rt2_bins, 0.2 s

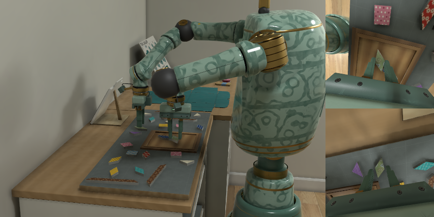R 520 -136 51, 0 0 -100, -1 -100 0, 35. L 357 20 57, -1 0 -100, 100 -3 -1, 25. Base. Camera 179 1568 594, 14 -95 -27, -99 -15 1

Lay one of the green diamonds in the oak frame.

0 129 128 124 128 128 128 173 128 128 123 127 126 128 208 128 128 128
